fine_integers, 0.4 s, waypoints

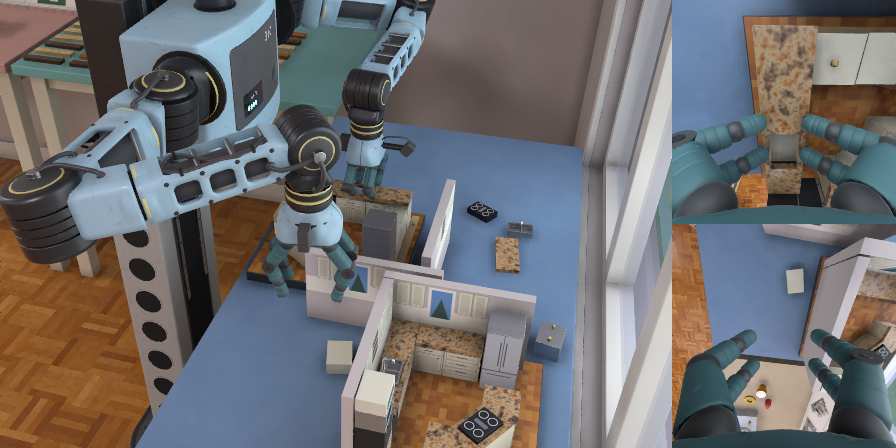R 327 -351 227, 0 0 -100, 99 16 0, 56, tips 19 -36 131, 19 36 131, -19 36 131, -19 -36 131. L 287 89 82, 0 0 -100, 1 -100 0, 30, tips 19 23 109, 19 -23 109, -19 -23 109, -19 24 109. Base. Camera 587 -1093 894, -24 77 -59, 96 29 0
32653,-35103,22700,-20300,-23946,-38,5552,1858,-3605,13088,1857,3567,13119,-1857,3630,13092,-1857,-3639,13091,28712,8868,8215,31399,124,-10,2996,1857,2348,10899,1857,-2268,10881,-1857,-2256,10897,-1857,2355,10924,0,0,0

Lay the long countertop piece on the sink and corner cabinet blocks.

32618,-35169,22689,-20309,-23950,-78,5610,1858,-3638,13107,1857,3502,13025,-1857,3615,13089,-1857,-3755,13084,28728,8871,7375,31401,131,-10,1500,1857,1751,10599,1857,-1469,10391,-1857,-1356,10397,-1857,1458,10426,1,9,1
